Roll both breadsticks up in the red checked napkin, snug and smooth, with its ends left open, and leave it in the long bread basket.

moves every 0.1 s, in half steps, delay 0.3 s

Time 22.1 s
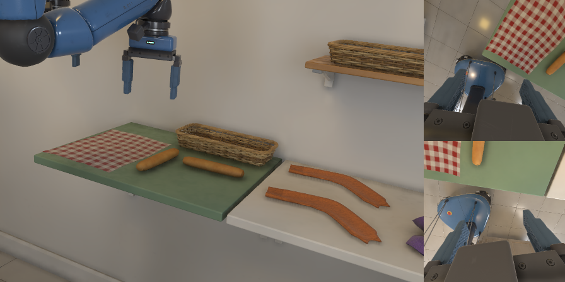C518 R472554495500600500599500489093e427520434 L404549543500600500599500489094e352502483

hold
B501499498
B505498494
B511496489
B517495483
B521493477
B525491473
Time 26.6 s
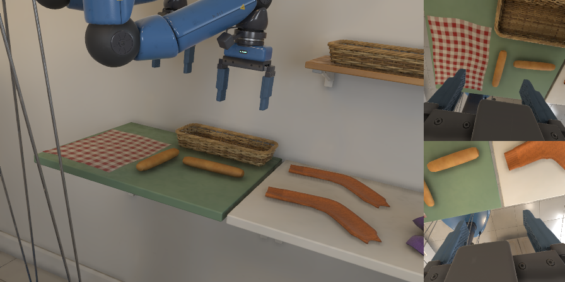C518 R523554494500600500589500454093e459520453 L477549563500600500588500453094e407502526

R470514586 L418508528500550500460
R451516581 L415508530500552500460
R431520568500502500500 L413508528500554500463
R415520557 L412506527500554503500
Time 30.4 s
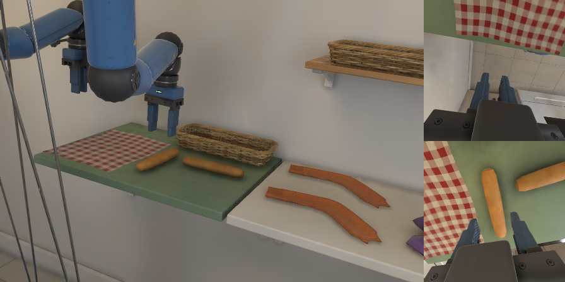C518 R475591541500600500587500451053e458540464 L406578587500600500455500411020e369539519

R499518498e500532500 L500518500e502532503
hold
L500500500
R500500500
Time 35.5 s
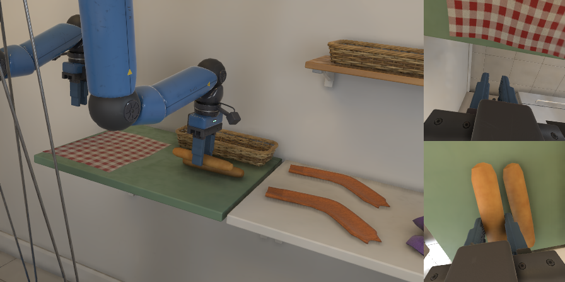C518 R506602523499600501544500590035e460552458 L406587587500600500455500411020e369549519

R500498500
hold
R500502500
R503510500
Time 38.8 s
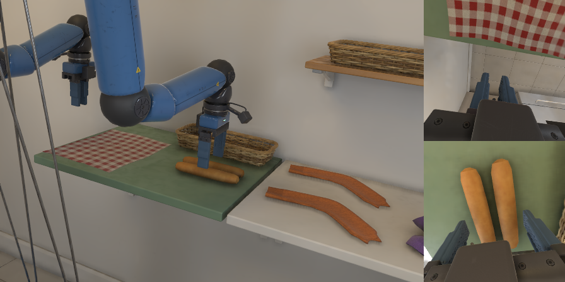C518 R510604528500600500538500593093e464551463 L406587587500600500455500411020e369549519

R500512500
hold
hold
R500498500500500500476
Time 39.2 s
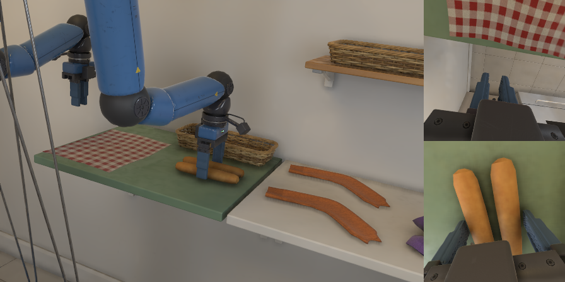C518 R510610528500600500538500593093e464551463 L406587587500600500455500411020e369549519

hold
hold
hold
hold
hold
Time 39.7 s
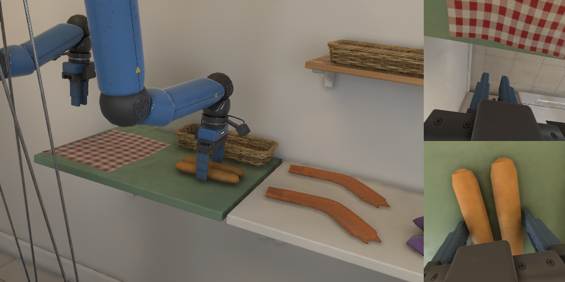C518 R510610528500600500538500593091e464551463 L406587587500600500455500411020e369549519

hold
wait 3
R496490501
R491482504
R474476512
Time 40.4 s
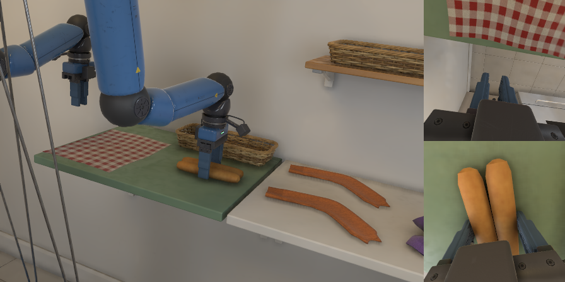C518 R510610528500600500538500593071e464551463 L406587587500600500455500411020e369549519

R454476522
R434484533500502500500
R419494539
R412498543500502500500
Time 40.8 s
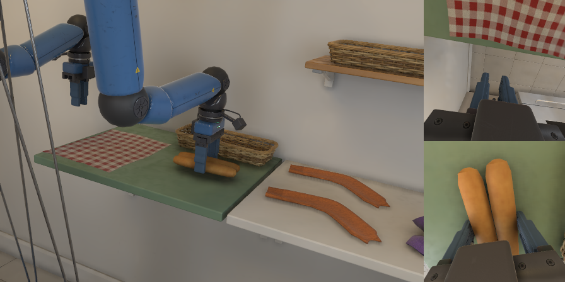C518 R505606531500600500538500593071e462551463 L406587587500600500455500411020e369549519

R410498544501504502500
R410498544
R413498544498502501500
R413496544500502500500
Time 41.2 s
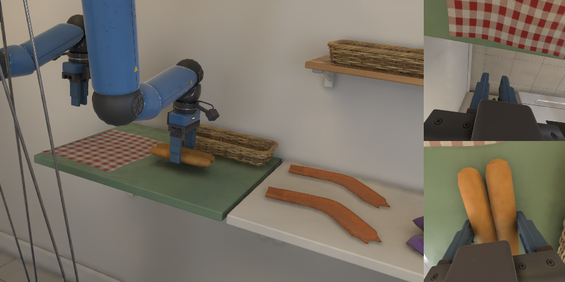C518 R486605540501600501540499592071e459551464 L406587587500600500455500411020e369549519

R411496545501504502500
R411498545
R411498545501502502500
R412496543500502500500
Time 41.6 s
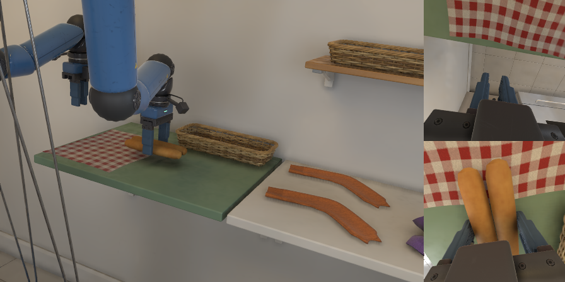C518 R466605550501600500542500591071e457550470 L406587587500600500455500411020e369549519

R416496542500502500500
R428498535501502502500
R447498526501502502500
R471498515
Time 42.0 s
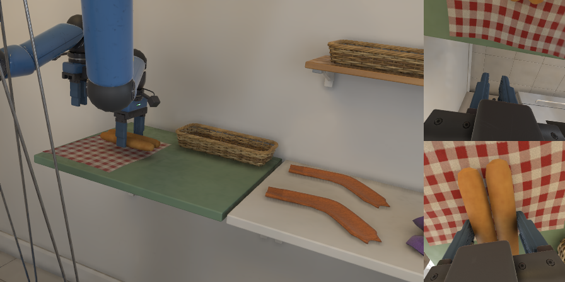C518 R447604560501600500544499590071e452547480 L406587587500600500455500411020e369549519

R489498506
hold
hold
hold
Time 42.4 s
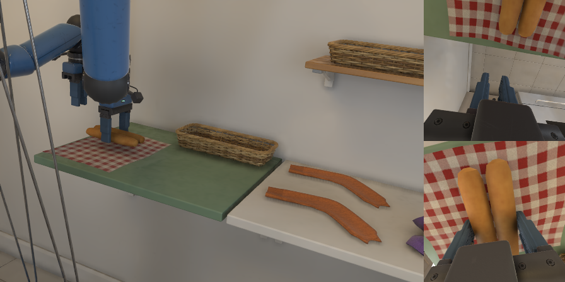C518 R439604564500600501545499590071e450546484 L406587587500600500455500411020e369549519

hold
R496508498
R493518498500502500500
R493526498
R496526498500500500510
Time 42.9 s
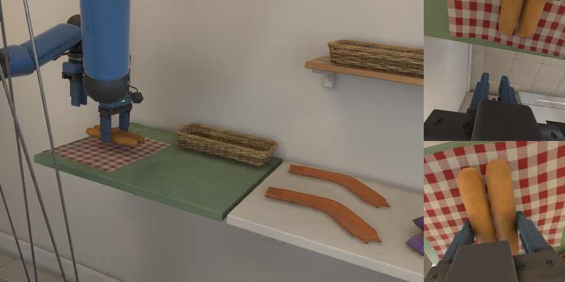C518 R439604563500600501544499590071e450546484 L406587587500600500455500411020e369549519

R498518497
R499506498
hold
hold
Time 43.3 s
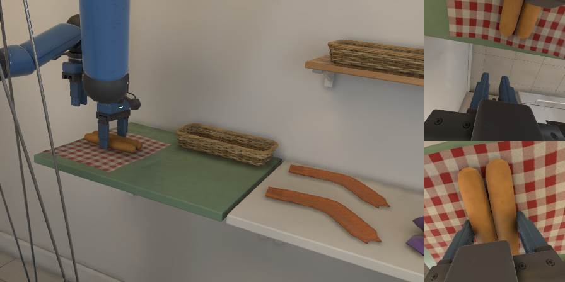C518 R438610563500600500545500589071e449546484 L406587587500600500455500411020e369549519

hold
R500500500
hold
hold
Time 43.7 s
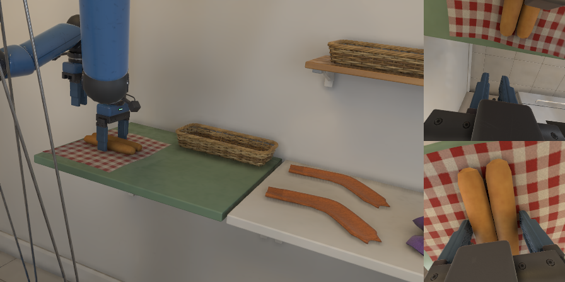C518 R438610563500600500545499589081e449546484 L406587587500600500455500411020e369549519

R500488500
R500478500 L502500499
R505466504 L508504504
R517458509500502500460 L519510508
R541468524500500500460 L532516516
R562484538498500501460 L544522522
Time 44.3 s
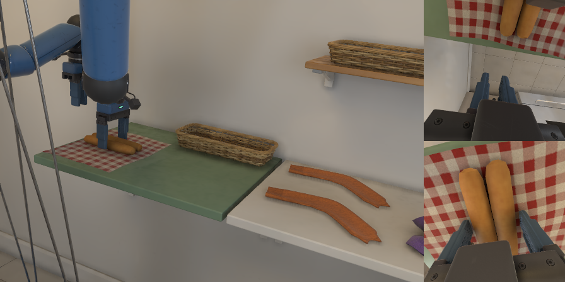C518 R438608563500600501545499589081e449546484 L406587587500600500455500411020e369549519

R578496549498500501460 L551526527
R587502554500500500460 L553530527
R589506553502500499471 L553528527
R583504550 L553526527500500500500
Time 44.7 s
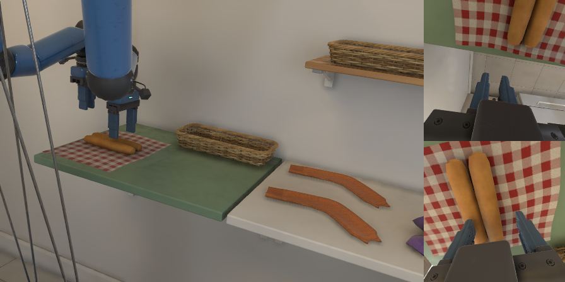C518 R448601569499600500545500589055e453542491 L414592591500600500455500411020e374547525

R564502537 L551526527
R542502526 L549526525
R520502513 L541522521
R506498505 L529514515
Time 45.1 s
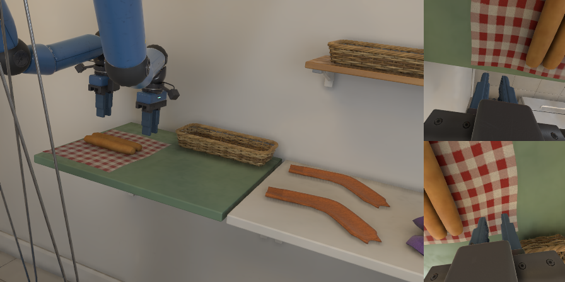C518 R467603581500600500545500589019e460536502 L426598597499600500455499411020e382543533

L515506506
hold
hold
hold
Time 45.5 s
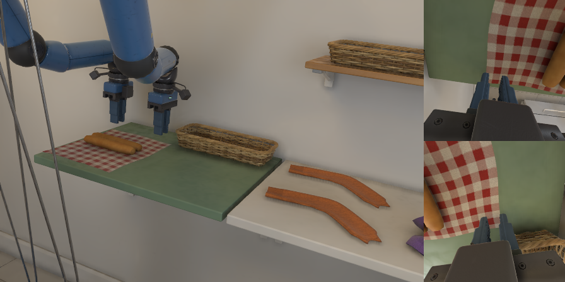C518 R471603583500600501545500589019e461534504 L434603602499600500455499411020e387539538

hold
hold
R499512498 L500512500
R498524497 L500524500
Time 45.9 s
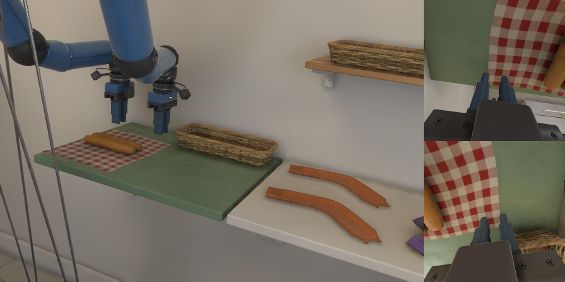C518 R471603583500600501545499589019e461534504 L434603601500600500455500411020e387539537

R498532497 L499530498
R499532498 L499532498
R500526500 L500528500
R500518500 L500518500
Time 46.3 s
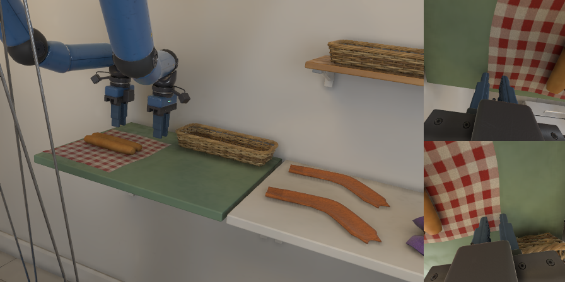C518 R471608583500600501545499589019e461534504 L434607601500600500455500411020e387539538

L500508500
hold
hold
R500506497498500501493 L499506498498500501493
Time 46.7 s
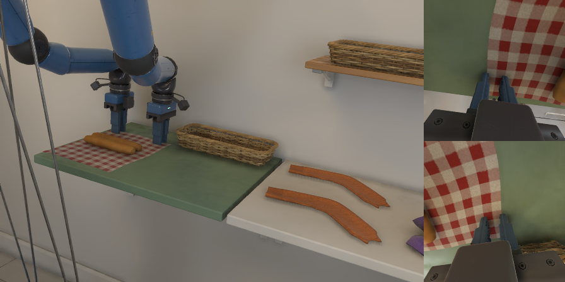C518 R471611583500600501545499589019e461533506 L434611601500600500455500411020e387538538

R498506494498500501490 L498506497500500500490
R497506492500500500490 L497506492500500500490
R496506491 L496506491498500501490
R497506492500500500493 L496506491498500501491
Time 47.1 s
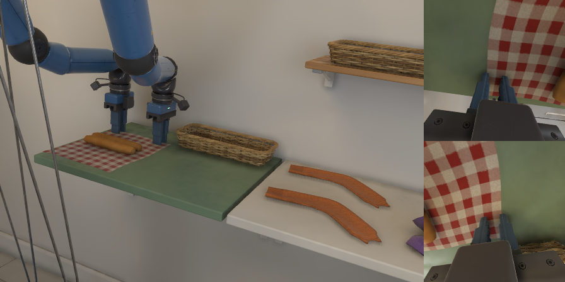C518 R470611583500600501545500589019e461533505 L434611601500600501455501411020e387539538

R497506492498500501495 L495506494498500501495
R498508494 L495506494498500501495
R500508493 L495506494
hold
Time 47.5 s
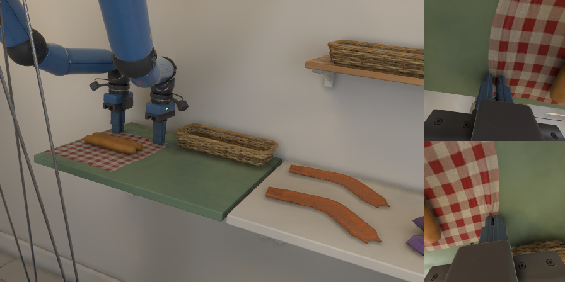C518 R470611581500600501545499589001e461534504 L434611600500600500455500411003e387539537

hold
hold
R499504496 L498504497
R497494492 L496492495
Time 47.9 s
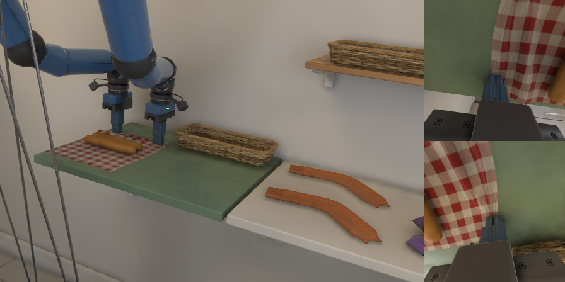C518 R470611581500600501545499589001e461535503 L433611600500600500455500411001e386540536

R497480490499500498500 L494476492500500500500
R495456486503500498500 L493454488503500498500
R489440479509500496500 L490440477509500496500
R487448477511500494500 L489448476511500494500
L492476486
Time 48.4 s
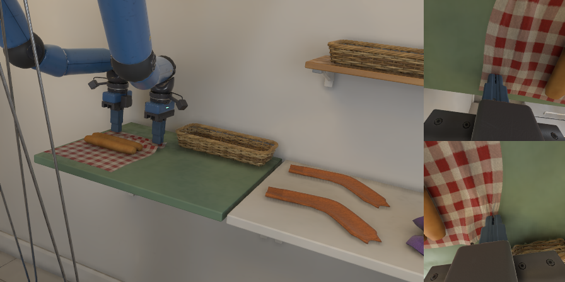C518 R469608580500600501545499589001e460538499 L433608599500600500455500411000e384542533

R499496498502500499500
L502502503
R501502502
hold
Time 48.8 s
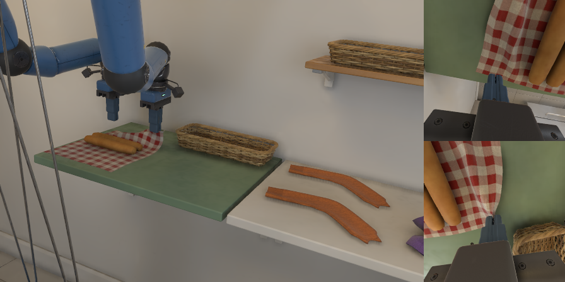C518 R467600576503600506545493589001e458541493 L431599595503600506455507411000e381545528

hold
R502506503496500501512 L506504501498506501520
R506518511491500504500 L514512505497512502500
R507530515491500504500 L521518511495518504500
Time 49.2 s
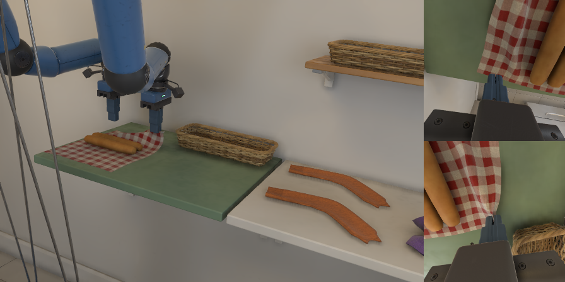C518 R467600577503600506545493589001e458541493 L431599595503600505455506411000e381545528

R508538517494500502500 L525522513492520503500
R507534512497500502500 L519516508494516502500
R504526505 L510508503498508501500
R500512500
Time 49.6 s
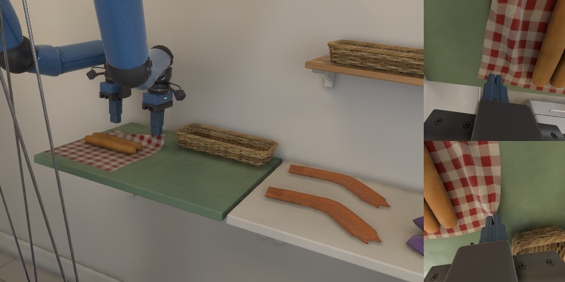C518 R468605579501600501545499589007e460537500 L434602597501600502446502416014e385541533

hold
L499500498500500500500
hold
hold
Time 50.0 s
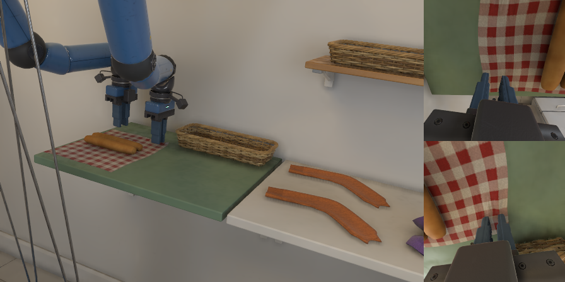C518 R469610580500600500545500589013e460536502 L437604598500600500442500419020e387540535

hold
R501500502 L500498500
R501500502
hold
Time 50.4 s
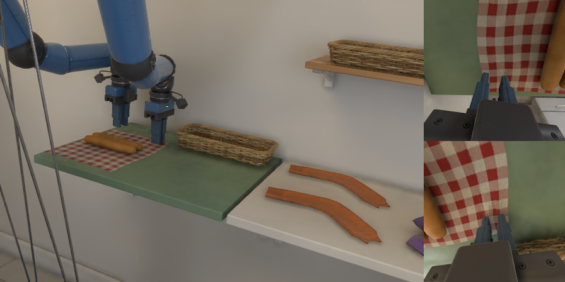C518 R469610580500600500545500589013e460536502 L437604597500600500442500419020e387540535

hold
R502498503500500500506 L495504504500496500500
R502496506 L493510508500490500500
R503494508 L491514512500484500500
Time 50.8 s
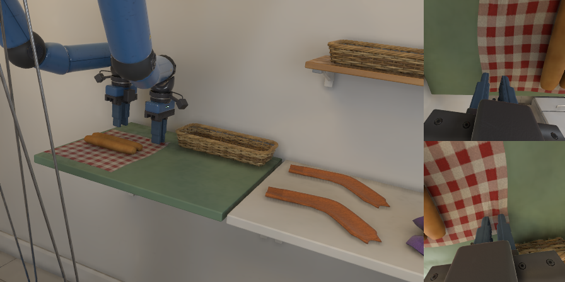C518 R469610580500600500545500589013e460535502 L437604598500600500442500419020e387540535

R504494509 L490518513500480500500
R505502506 L490520510500484500500
R502510503 L493520508500492500500
R501514502 L498516504500496500500
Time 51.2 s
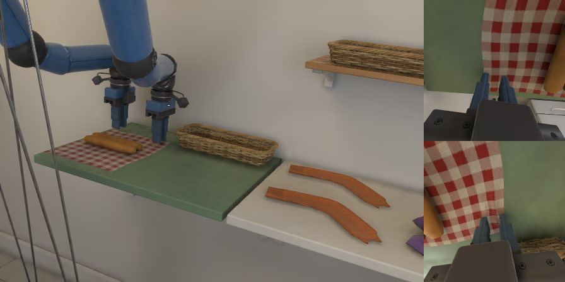C518 R470609582500600500545500589019e461534504 L435607600500600500451500413020e387540536

R500512500 L500512500
hold
L499504498
hold
